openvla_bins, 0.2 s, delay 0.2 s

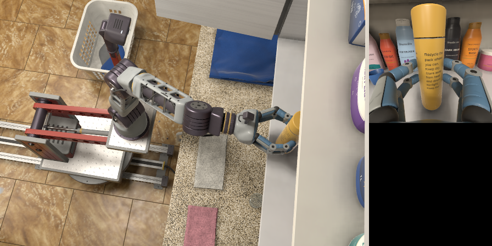R 281 28 1030, 98 17 -7, -18 93 -33, 47, tips 18 -31 147, 18 32 146, -18 32 147, -18 -31 146. Base. Camera 2568, -1 -35 -94

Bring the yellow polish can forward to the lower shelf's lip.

128 130 132 128 128 128 66 128 128 128 128 128 128 128 128 128 128 128 128 128 128 128
